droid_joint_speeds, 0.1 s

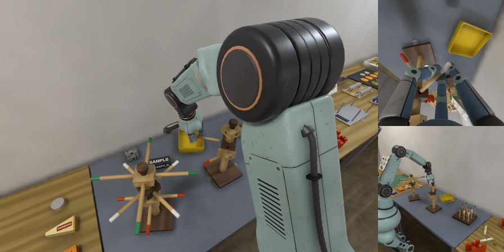R joints 3 18 104 -23 46 51, 483 -99 206, 9 -29 -95, 77 -59 25, 17, tips 0 -9 145, 13 16 156, -16 12 156. Torso joints 273. Base. Head -29 42. Camera 46 170 730, 65 -35 -67, -48 -88 0

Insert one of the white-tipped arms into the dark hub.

[0.03, -0.05, 0.06, 0.05, -0.05, -0.05, 0.99, 0.000, 0.000, 0.000, 0.000, 0.000, 0.000, 0.000, 0.000, 0.000, 0.000, 0.000, 0.000, 0.00, 0.00, 0.00]
